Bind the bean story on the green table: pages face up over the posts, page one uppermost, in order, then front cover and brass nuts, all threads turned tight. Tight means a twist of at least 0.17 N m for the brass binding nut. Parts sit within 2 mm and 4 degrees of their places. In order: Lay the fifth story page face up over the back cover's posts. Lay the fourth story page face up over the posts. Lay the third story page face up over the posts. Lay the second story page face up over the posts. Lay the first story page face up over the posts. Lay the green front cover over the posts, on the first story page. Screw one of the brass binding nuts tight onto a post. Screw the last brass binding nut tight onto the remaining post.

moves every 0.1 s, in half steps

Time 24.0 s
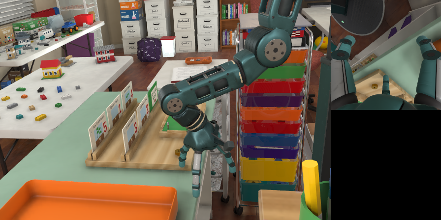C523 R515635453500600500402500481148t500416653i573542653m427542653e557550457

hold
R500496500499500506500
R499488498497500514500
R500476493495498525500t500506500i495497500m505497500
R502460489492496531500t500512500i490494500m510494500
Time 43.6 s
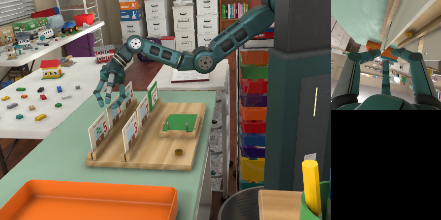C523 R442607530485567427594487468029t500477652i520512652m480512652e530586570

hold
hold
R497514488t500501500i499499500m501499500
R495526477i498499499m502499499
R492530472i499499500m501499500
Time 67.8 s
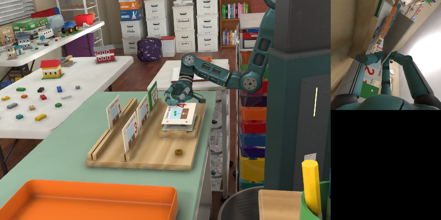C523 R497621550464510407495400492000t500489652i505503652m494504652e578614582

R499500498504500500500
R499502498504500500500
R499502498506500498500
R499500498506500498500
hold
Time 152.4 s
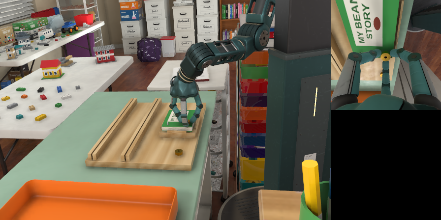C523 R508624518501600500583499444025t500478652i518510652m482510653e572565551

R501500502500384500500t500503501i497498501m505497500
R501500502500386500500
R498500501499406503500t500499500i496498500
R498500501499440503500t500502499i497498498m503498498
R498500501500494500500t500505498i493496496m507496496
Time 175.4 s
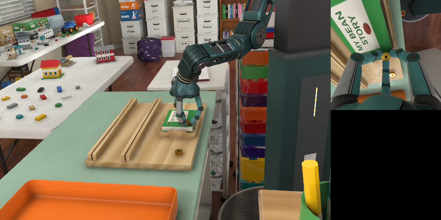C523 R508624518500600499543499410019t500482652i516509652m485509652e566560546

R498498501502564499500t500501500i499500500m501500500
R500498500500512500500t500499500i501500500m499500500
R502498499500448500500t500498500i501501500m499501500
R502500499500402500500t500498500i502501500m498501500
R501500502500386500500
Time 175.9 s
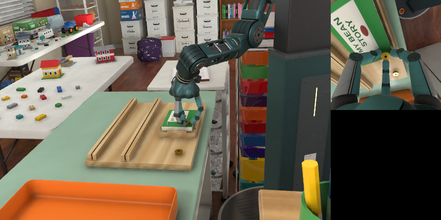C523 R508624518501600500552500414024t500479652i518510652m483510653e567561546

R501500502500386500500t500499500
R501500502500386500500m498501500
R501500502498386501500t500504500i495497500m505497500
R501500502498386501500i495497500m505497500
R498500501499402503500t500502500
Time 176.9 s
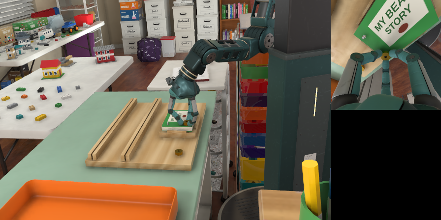C523 R508624518501600500600499495019t500481652i515509652m485509652e578568558

R500500500500614500500
R500498500500616500500
R500498500501614502500
R498498501501616502500
R498498501500602500500t500505498i494496497m507496497
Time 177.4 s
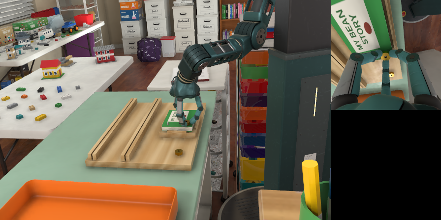C523 R508624518500600500546500411019t500481652i515509652m485509652e566561546

R498498501502568499500t500501500i499499500m501499500
R500498500502518499500t500499500i501500500m499500500
R500500500499454498500t500498500i501500500m499501500
R500500500497406499500t500498500i501501499m499501499
R503500501500388500500
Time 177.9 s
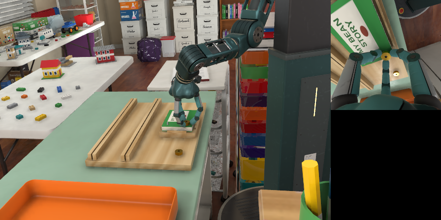C523 R508624518501600499550499414024t500479652i518510653m483510653e566561546

R503500501501386502500t500499500
R501500502500386500500t500501500
R499500503498386501500t500501500i501501500m498501500
R498500501498386501500t500501500
R500500500499400503500t500499500
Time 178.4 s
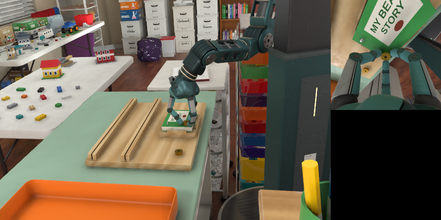C523 R508624518501600500600499500026t500479652i519511652m481511652e578568558

R500498500499434503500
R501500502500464500500
hold
Rt500499500
R500500500500500500500
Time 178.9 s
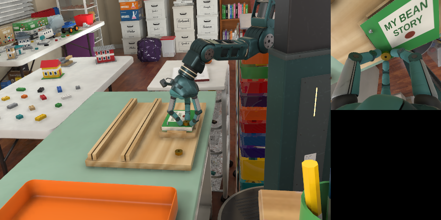C523 R508624518500600500595500533028t500478652i519511652m481511652e579569561

hold
R500500500
R500502500
R500504500t500504500i497498500m504498500
Ri496498500
Rt500504500m504498500
Rt500504500i496498500m505497500
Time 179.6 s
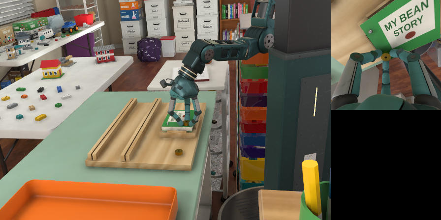C523 R508624518500600500595500532022t500481653i517510653m483510653e579569561

Rt500505497i493496496m508495496
Rt500514493i482490489m518490489
Rt500521488i474485481m527485481
Ri474485482
R498500501500508500500
R500500500500530500500
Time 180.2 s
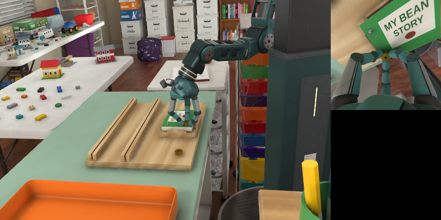C523 R508625518500600500595500531018t500483651i515509651m485509652e579569561

R500500500501548502500
R500500500500556500500
R498500501500558500500
R498500501500560500500
R500500500501560502500
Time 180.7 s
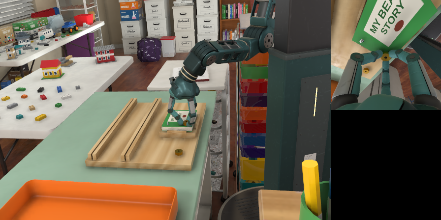C523 R508625518500600500599500483018t500482651i515508651m485509652e577568557

R500500500500558500500
R498500501500558500500
R498500501500558500500
R500500500502558499500
R498500501502558499500
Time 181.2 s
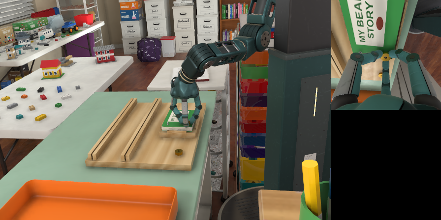C523 R508625518500600500577500436018t500482651i515508651m485509652e572564551

R498500501500560500500i476486484
R498500501500560500500
R498500501500558500500
R498500501500558500500
R498500501500550500500
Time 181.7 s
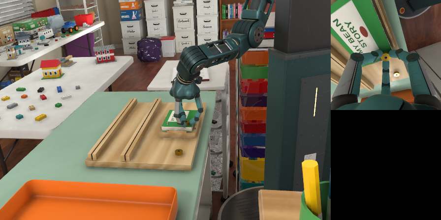C523 R508625518499600500535500406018t500482651i515509651m485509652e564559544

R499500503499530498500
Ri475485483m525485482
hold
R500500500
Rt500512494i484490491m516490490
Rt500502499i497498499m503498499
R500500500500500500500t500499500i501500500m499500500
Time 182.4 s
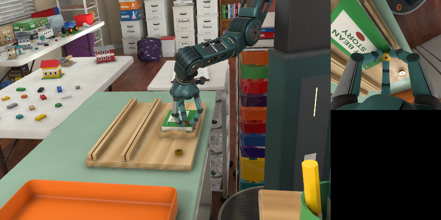C523 R508624518500600500523500403020t500482651i516509652m484509652e562557543

Rt500499500i501501500m499501500
Rt500498500i501501500m499501500
Rm499501500
hold
Ri501500500
Ri501500499
hold
hold
Rm499501500
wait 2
R500498500i500500501m498501500
R500496500500486500500t500499500i501501501
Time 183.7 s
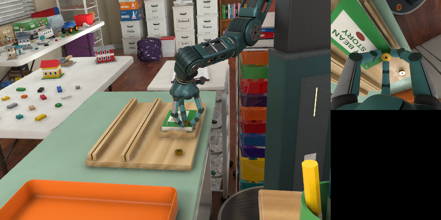C523 R508624518500600500524500403025t500480652i518511652m481511652e562557543

R500496500500452500500t500498501
R501498502500422500500
R501500502500410500500
R501500502500410500500t500499500
R500500500500410500500
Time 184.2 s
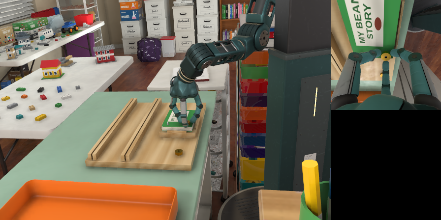C523 R508624518501600500582500442028t500478652i519511652m480511652e571564550

R500500500498410501500
R500500500498408501500
R501500502500408500500
R501500502500410500500
R501500502499422503500
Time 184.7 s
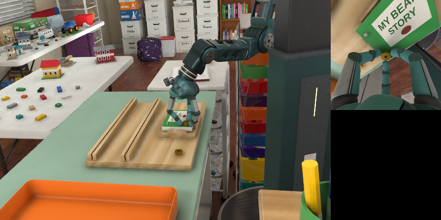C523 R508624518501600500598499521028t500477652i519511652m480511652e578569559

R498500501499456503500
hold
hold
hold
hold
R501500502
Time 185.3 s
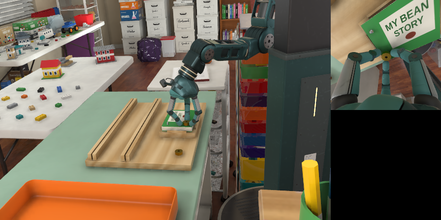C523 R508624518500600500595500532028t500477652i519511652m480511652e579569561

R502500503
hold
hold
R502500499
hold
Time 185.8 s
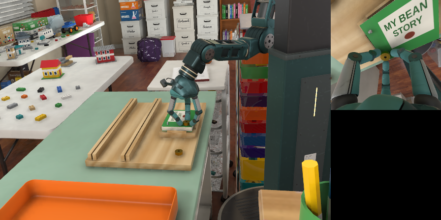C523 R508624519500600500595500532028t500477652i519511652m480511652e580569561

R500500500
R499502498
R499502498499498498500t500501500i499500500m501500500
Rt500505500i496498500m503498500
hold
Rt500505500i496498500m503498500
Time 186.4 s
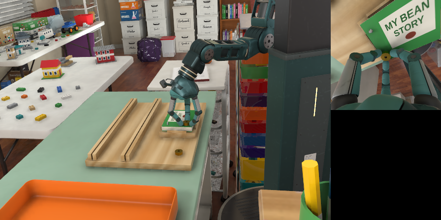C523 R508624518500600500594500533023t500480653i517510652m482510652e579569561

Rt500499500i501500500m504498500
Rt500502499i497499499m502499499
R500502500t500511495i487492493m512493494
Rt500518491i479488487m519489488
R500500500500502500500t500517492i480488488
R500500500500520500500t500517492i480488488m519489489
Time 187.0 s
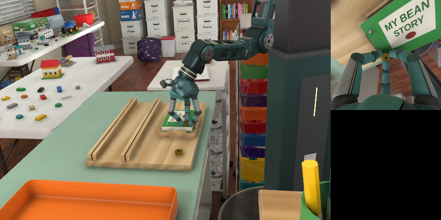C523 R508625519500600500595500531019t500482652i515509652m484509651e579569561

R500500500500540500500t500518491i477487486m522488487
R500500500500554500500
R500500500500558500500t500515492i480488488m519489489
R500500500502558499500t500518491i478487486m521488486
R500500500502558499500t500520489i476486484m524486484
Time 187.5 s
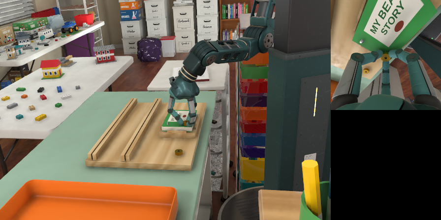C523 R508625519501600500599499483018t500483652i514508651m483510652e577568557

R501500497500558500500t500521489i475485483m526485482
R501500497500558500500m527484482
R501500497500558500500
R501500497500558500500
R500500500500558500500
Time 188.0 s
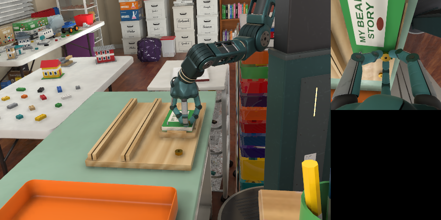C523 R508625519500600500577500436018t500483652i514508651m483510652e572565551

R499500498500558500500
R500500496500558500500
R500500496500558500500t500518490m528484481
R501500497499558498500
R499500498499558498500
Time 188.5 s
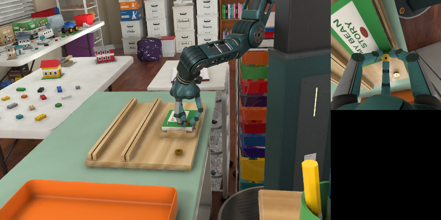C523 R508625519500600500536500407018t500483652i514508651m484510652e565560545

R499500498499542498500
hold
R499500498500504500500
hold
Rt500517491i478488486m523487485
Rt500507497i490495495m510494495
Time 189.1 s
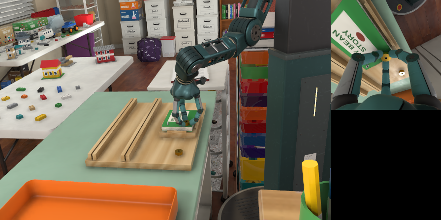C523 R508625519500600500523500403018t500483652i515508652m484509652e562558543

Rt500499500i500500501m500500501
Rt500499500i501500500m499500500
Rt500499500i501501500m499501500
Rt500499499i501501499m498501499
Rt500498499i502501499
Rm498501500
Rm499500500
hold
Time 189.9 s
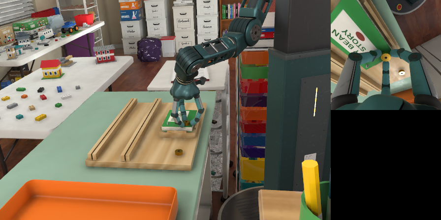C523 R508625518500600500523500403026t500479651i518511651m481511652e562558543

Rt500499501i501501501
hold
Rt500498501m499500501
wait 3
R498500501t500498501
hold
hold
R500502500
hold
hold
R500500500
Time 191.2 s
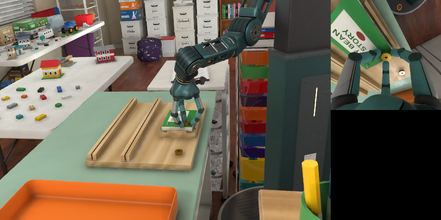C523 R508624518500600500523500403029t500477652i519511652m480512653e562557543

R500498500499486498500
R500498500499452498500
R500498500500422500500
R502500499498410501500t500501500
R502500499498408501500
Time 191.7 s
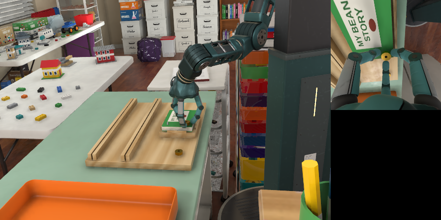C523 R508624518501600499571499430029t500477653i519511652m480512653e569563548

R501500502500408500500
R499500503501410502500
R500500500500410500500
R500500500498408501500
R501500502498408501500
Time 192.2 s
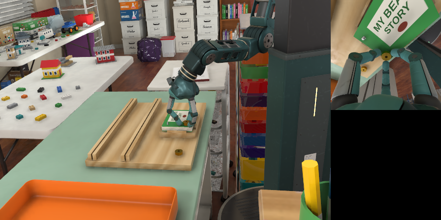C523 R508624518501600500600499506029t500477653i519511652m480512653e578568558

R499500503498422501500
R498500501501456502500
hold
hold
hold
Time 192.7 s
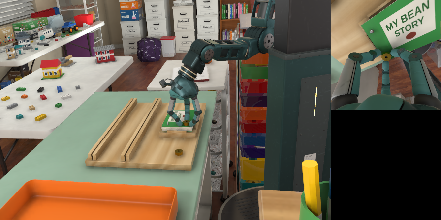C523 R508624518500600500594500533029t500477653i519511652m480512653e579569561

R501500502499502498500
R502502503t500504500i498499500m503498500
Rt500506500i496498500m505497500
Rt500506500
Ri496498500
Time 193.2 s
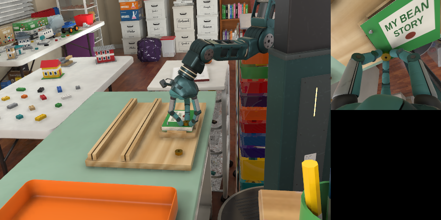C523 R508624518500600500595500532022t500481654i517510653m482510654e579569561

Rt500502499i499499500
Rt500510495i489494494m513493493
Rt500519490i479488487m523487486
Rt500524487i473484481m529483480
R502500499500504500500
R502500499500524500500
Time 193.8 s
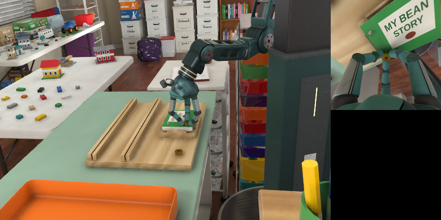C523 R508624518501600500596499530018t500484652i515509652m484509652e579569561

R500500500500544500500t500519490i477487485m526485483
R500500500500554500500t500515492i481490489m520488488
R500500500500556500500t500516492i480489488m521488487
R500502500500558500500t500519490i477487486m524486485
R500502500500560500500t500521488i475486483m526485482
